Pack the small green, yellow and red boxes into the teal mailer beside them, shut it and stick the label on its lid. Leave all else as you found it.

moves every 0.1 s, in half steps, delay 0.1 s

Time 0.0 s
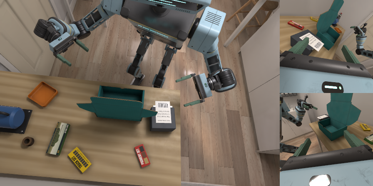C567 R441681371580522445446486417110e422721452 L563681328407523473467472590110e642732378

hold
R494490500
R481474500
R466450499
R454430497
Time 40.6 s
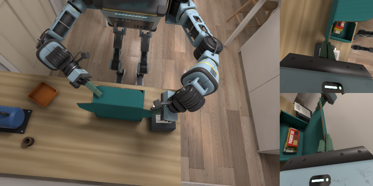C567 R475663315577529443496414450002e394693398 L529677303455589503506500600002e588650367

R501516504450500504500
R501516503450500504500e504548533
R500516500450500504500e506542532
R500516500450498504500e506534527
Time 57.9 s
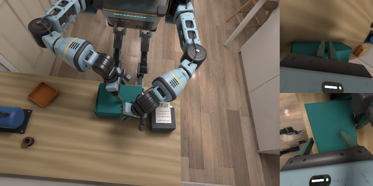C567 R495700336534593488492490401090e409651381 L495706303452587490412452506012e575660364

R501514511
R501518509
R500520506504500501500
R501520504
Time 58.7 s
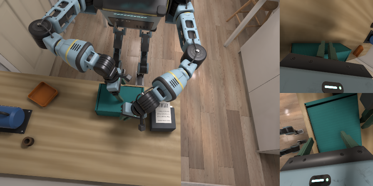C567 R495704338534593488492490401090e409653381 L496706303452587490412452506012e575660364

R501490504 L499484496
R497470501506498500460 L501462492500500500523
R485448489504500499460 L509438492498498506500
R468440476503500499460 L525428494498496512500e536468506
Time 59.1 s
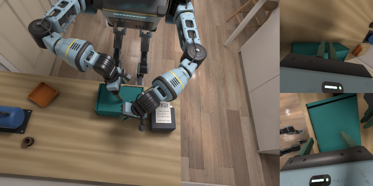C567 R495701338534594490493491401086e409652381 L495702302452587490412452506014e574659364

R448448459503500497460 L554438503498492525500
R433462448504500495460 L575456517498486537500
R429470442504500495467 L588474526498482544500
R435472449504500495500 L588478534498480544500
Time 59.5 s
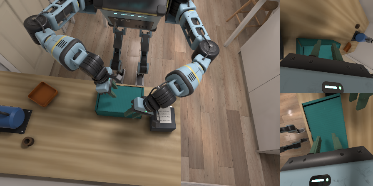C567 R484691330536593492492494400028e405649383 L506689303438577485422438502035e592657368

R448476459503500497500 L587486542498478544500
R465484473503500499500 L584492545498478544500
R484492486 L583500549497476539500
L583504553498472537500
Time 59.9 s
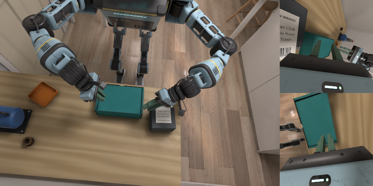C567 R473686321538592494493497400009e405649384 L524686312420553472446416493035e620666384

L581506555497472533500
L582510551497472527500
L582508545497472520500
L578504539497474514500
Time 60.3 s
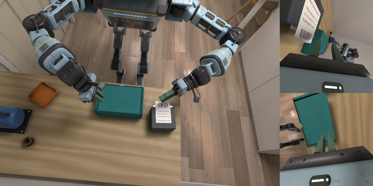C567 R473685320538592494493497400009e405649384 L542688323417532454471405486035e638670407

L563502527497480508500
L543500517497486503500
L521500507
L506500500
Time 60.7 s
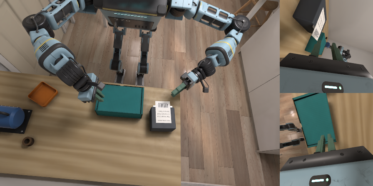C567 R473685320538592494492497400009e405649384 L556688329424525441480403484035e646666422

L501500498500500500500
L500500500
hold
hold
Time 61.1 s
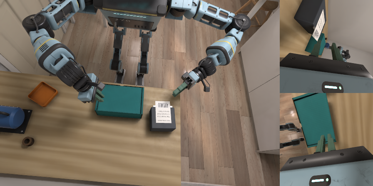C567 R473685320538592494492497400009e405649383 L557688329424525440480403485035e646666423

hold
L502516501
L502532501
L502546501
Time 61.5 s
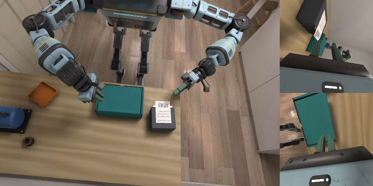C567 R473685320538592494492497400009e405649383 L557690330424525440480403485035e646666423

L500552500
L489542494
L479526487500502500500
L475514481
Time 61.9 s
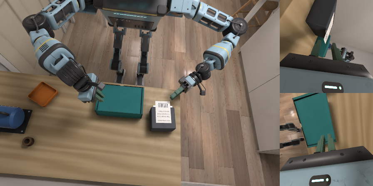C567 R473685320538592494492497400009e405649383 L556699329424525440481403485035e645671422

L474512478
L475508481
L480506485500500500465
L489504490
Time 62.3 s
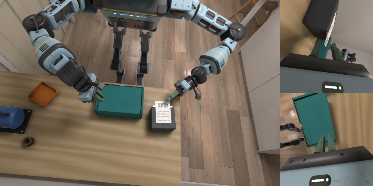C567 R473685320538592494492497400009e405649383 L550702324423525441480403485035e642674415

hold
L501500498
L500500500
hold
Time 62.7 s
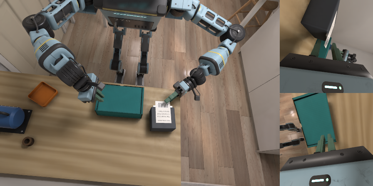C567 R473685320538592494492497400009e405649383 L549702323423525441480403485028e641674413

hold
hold
hold
hold
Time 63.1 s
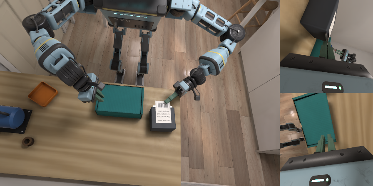C567 R473685320538592494492497400009e405649383 L549702323423524441480403485001e641674413

L500490506
L499474515
L501462522
L501454522500500500500
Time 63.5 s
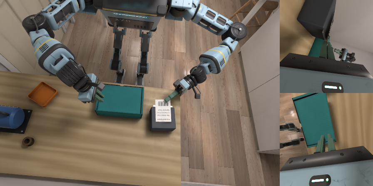C567 R473686320538592494492497400009e405649383 L549699325423525441480403485000e642671414

L496454518
L487454513501502503500
L461458502503504509500
L434464490505506516500
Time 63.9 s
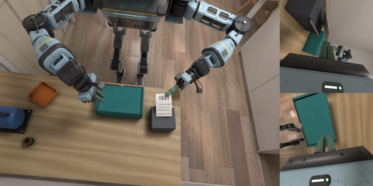C567 R473685320538592494492497400009e405649384 L547688329423524441482403484000e643662416

L414468486506506519500
L405470489508506522500
L399474498509506518500
L399484506510504514500
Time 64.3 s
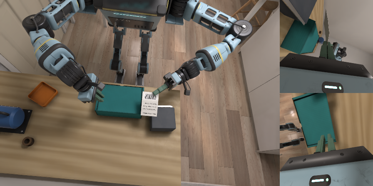C567 R473685320538592494492497400009e405649383 L528682327417515446495402480000e636657402

L403488514509500511500
L402496522508498507500
L411506531508498501500
L423514535506496494500
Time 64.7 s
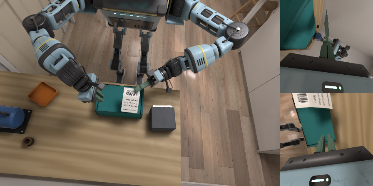C567 R473685320538592494492497400009e405649383 L506680330416513448502404473000e622646386

L445516532504494493500
L466514525503494492500e458478480
L485510514
hold
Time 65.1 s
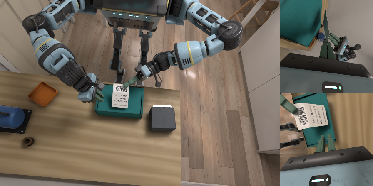C567 R473686320538592494492497400009e405649383 L496683337418518445498405470000e608638379

hold
hold
L497516501
R502502501 L496530501
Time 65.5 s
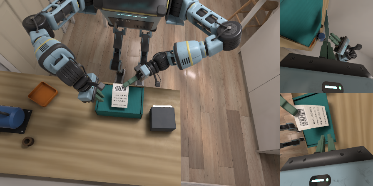C567 R473685320538592494492497400009e405649383 L496683337418518445498404470000e608638378

R515508499 L496536501
R532516498 L495534503
R554526497500498500500e532506486 L497532508
R569534496e544506481 L501530511e498518493
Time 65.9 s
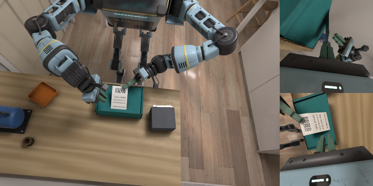C567 R477688320538592494493497400009e407650382 L495691337418518445498404470000e607644376

R571536496500498500500 L501528511e496516494
R562534498 L499524508
R540538499 L501516504
R520536498
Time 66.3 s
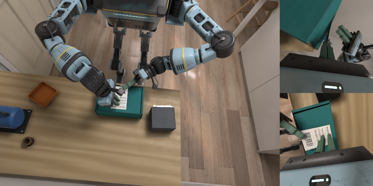C567 R492695319538592495494497400009e417652379 L495697339418518445498405470000e606648375

R506532500 L500500500
R502526501
R500520500
R498516499
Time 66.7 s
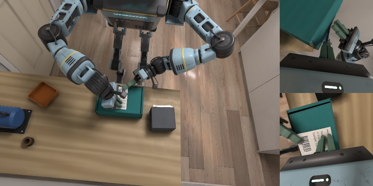C567 R493701319538592495494497400009e418655378 L495697339418518445498404470000e606649375

R498512499
hold
hold
hold
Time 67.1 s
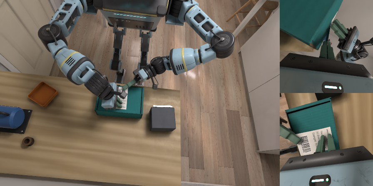C567 R493702319539592495494497400010e418656378 L495697339418518445498404470000e606649375

L500500500500502500512
hold
hold
hold
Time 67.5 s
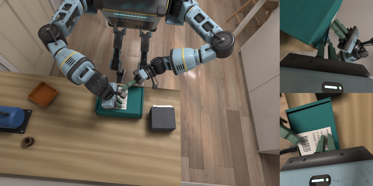C567 R493702319539592495494497400010e418656378 L495697339418518446498404471012e606649375

L501500503
L502498511
L501496522
L501494528
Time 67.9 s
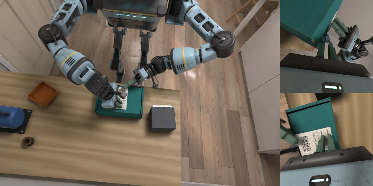C567 R493702319539592495494497400010e418656378 L495696341418518446498404471012e607649375

L505494529e515506507
L515488524e525502513
L528478518e537492523
L547462510e556478542
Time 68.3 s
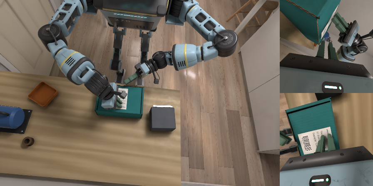C567 R493702319539592494494497400010e418656378 L497694347418518446498404470012e609649377

R499508502 L565450503e578480562
R499496510 L576446500e587494580
R501486522 L578440499e589500591
R502486537 L578442501e580508595
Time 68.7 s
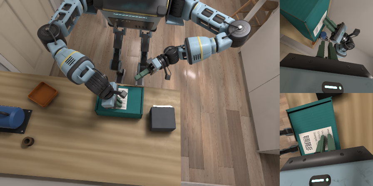C567 R493702321538592495494497400009e417656378 L512683348418518446498404470012e625645389

R503496547 L571448503501500498540e562508586
R500516536 L554460501503500499540e546506570
R501522515 L536472500500500500540
R499518504 L518488498500500500527
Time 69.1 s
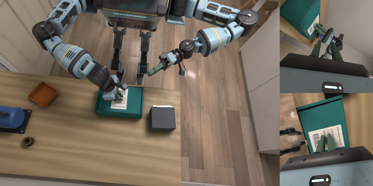C567 R493703328538592494494497400009e412655380 L525673349418519446498405470040e639647408

R499506502
R501496511
R501486522
R503486535
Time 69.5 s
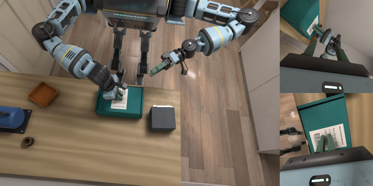C567 R493702330538592495494497400009e411656380 L527672348418519446498405470060e640646411

R504498546
R501514534
R501520515 L500500500
R501514504e500500500
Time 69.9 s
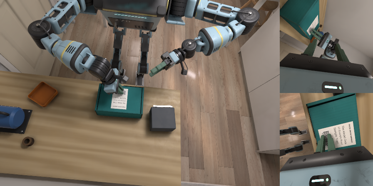C567 R494703337538592494494497400009e407655382 L527672348418519446498405470060e640646410

hold
hold
hold
R502492501
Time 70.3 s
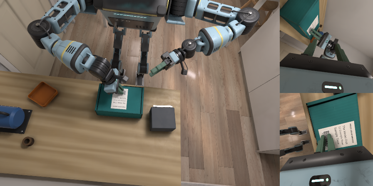C567 R494703338538592494494496400009e407655382 L527672348418519446498405470060e640646410

R499472502502498501540
R485448506501500498540
R469436511501500498540
R447440520500500500540
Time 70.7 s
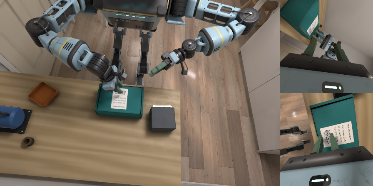C567 R492696339539592495494497400030e406652382 L527672348418519446498405470060e640646411

R430450527500500500532
R420454530500500500500
R420456530e438480547
R427460530
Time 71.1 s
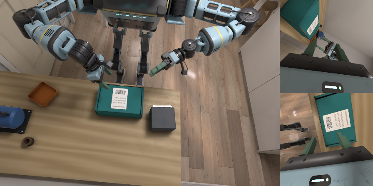C567 R476684344539592495494497400070e394648390 L527672348418519446498405470060e640646411

R432462526
R449474519
R466482512
R483492507
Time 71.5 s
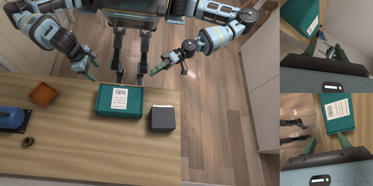C567 R464677349539592495494497400070e384645399 L527672348418519446498405470060e640646410

hold
R500500500
hold
hold
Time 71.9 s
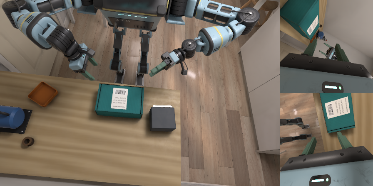C567 R462676350539592495494497400070e382645400 L527672348418519446498405470060e640646410

hold
hold
hold
hold
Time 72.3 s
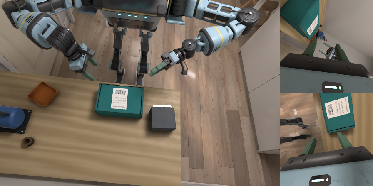C567 R462676350539592495494497400070e383645400 L527672348418519446498405470060e640646410

hold
hold
hold
hold
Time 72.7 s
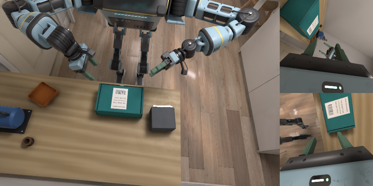C567 R462676350539592495494497400070e383645400 L527672348418519446498405470060e640646410

done
